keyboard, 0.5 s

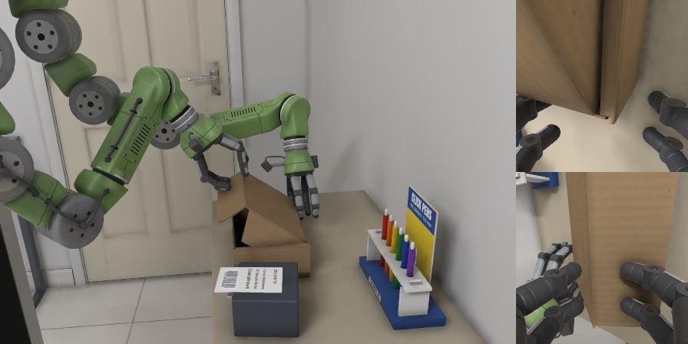R -66 365 948, 59 81 5, -81 59 -7, 33, tips 19 -25 147, 18 24 146, -18 25 146, -18 -25 147. L 94 491 1010, 9 92 -38, -9 39 92, 80, tips 19 48 147, 18 -48 147, -18 -47 147, -18 47 147. Base. Camera 535, -1 35 94, 100 4 0

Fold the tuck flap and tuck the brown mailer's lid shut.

R> d17 f31 w1 z2 index 0 1 0 L> x1 index 0 1 -1
